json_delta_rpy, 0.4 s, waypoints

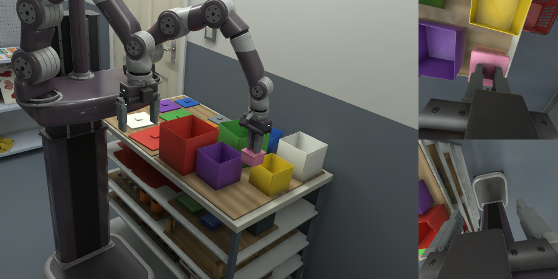R 351 -19 1138, 0 0 -100, 0 -100 0, 94. L 463 384 989, 1 5 -100, 100 -2 1, 20. Base. Camera 1197 -561 1619, -63 62 -46, 66 74 9

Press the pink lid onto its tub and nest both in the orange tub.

{"right": {"position": {"x": -0.9, "y": 0.1, "z": 0.2}, "rotation": {"roll": 0.0, "pitch": -0.1, "yaw": 0.0}}, "left": {"position": {"x": -116.0, "y": 82.7, "z": 30.7}, "rotation": {"roll": -0.3, "pitch": 0.6, "yaw": -2.8}, "grip": 0.00}, "base": {"forward": 0.1, "left": 0.0, "turn_left": 0.0}}
